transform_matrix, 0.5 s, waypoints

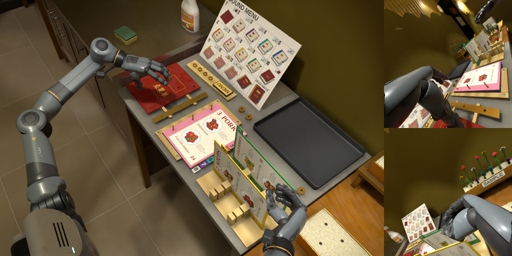R 580 -98 297, 21 94 -28, 97 -22 -2, 8, tips 17 35 123, 25 60 124, 6 59 125, -14 60 121. L 535 529 145, 37 -32 -87, -65 58 -49, 96, tips 17 13 122, 29 -106 123, 6 -107 125, -18 -107 121. Base. Camera 222 -327 1042, 30 53 -79, 87 -49 -1
right matrix: 0.078 0.975 0.209 0.580 0.270 -0.222 0.937 -0.098 0.960 -0.016 -0.280 0.297; gripper: 0.008; thumb: 0.017 0.035 0.123; index: 0.025 0.060 0.124; middle: 0.006 0.059 0.125; ring: -0.014 0.060 0.121
left matrix: -0.660 -0.653 0.373 0.535 -0.752 0.578 -0.318 0.529 -0.008 -0.490 -0.872 0.145; gripper: 0.096; thumb: 0.017 0.013 0.122; index: 0.029 -0.106 0.123; middle: 0.006 -0.107 0.125; ring: -0.018 -0.107 0.121
base: 0.000 0.000 0.000

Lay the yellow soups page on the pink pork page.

right matrix: -0.041 0.993 0.115 0.593 0.342 -0.094 0.935 -0.131 0.939 0.078 -0.336 0.226; index: 0.025 0.059 0.124; ring: -0.013 0.059 0.121
left matrix: -0.659 -0.653 0.372 0.535 -0.752 0.578 -0.318 0.530 -0.008 -0.490 -0.872 0.145
